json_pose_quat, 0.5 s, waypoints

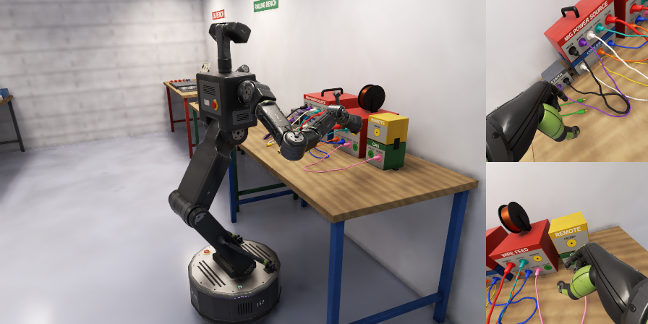R 466 -355 1016, 42 67 -61, 84 -54 -1, 19, tips 15 23 124, 15 71 125, 6 43 74, -10 40 66, -21 39 60. L 537 459 1031, -4 -9 -100, -92 38 1, 39, tips 15 -9 124, 15 -84 126, 6 -43 74, -10 -40 66, -22 -39 59. Base. Camera -799 -1459 1457, 49 80 -34, 84 -54 -5
{"right": {"position": [0.466, -0.355, 1.016], "rotation": [0.214, -0.789, -0.428, -0.384], "gripper": 0.019, "thumb": [0.015, 0.023, 0.124], "index": [0.015, 0.071, 0.125], "middle": [0.006, 0.043, 0.074], "ring": [-0.010, 0.040, 0.066], "little": [-0.021, 0.039, 0.060]}, "left": {"position": [0.537, 0.459, 1.031], "rotation": [0.041, 0.555, -0.830, 0.025], "gripper": 0.039, "thumb": [0.015, -0.009, 0.124], "index": [0.015, -0.084, 0.126], "middle": [0.006, -0.043, 0.074], "ring": [-0.010, -0.040, 0.066], "little": [-0.022, -0.039, 0.059]}, "base": [0.000, 0.000, 0.000]}

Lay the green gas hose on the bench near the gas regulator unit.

{"right": {"index": [0.015, 0.070, 0.125], "middle": [0.006, 0.044, 0.074], "ring": [-0.010, 0.040, 0.065]}, "left": {"rotation": [0.041, 0.555, -0.830, 0.024], "gripper": 0.040, "middle": [0.006, -0.043, 0.075], "little": [-0.021, -0.039, 0.059]}, "base": [-0.003, 0.047, -0.040]}
